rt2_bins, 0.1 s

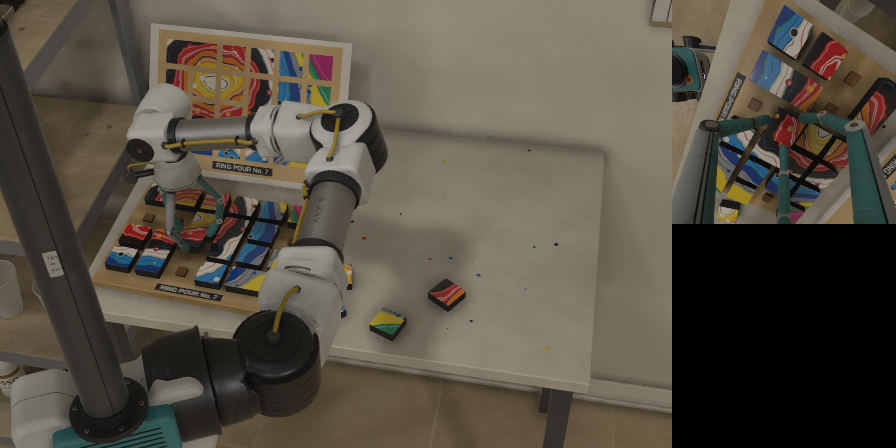R 631 -140 58, -1 0 -100, 86 -52 -1, 50, tips 0 -29 199, 28 16 199, -28 16 199. Base. Camera -718 -135 1356, 70 -15 -70, -26 -96 -6

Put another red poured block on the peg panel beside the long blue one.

0 128 128 128 128 128 128 204 128 128 128 128 128 128 128 128 128 128 128 128
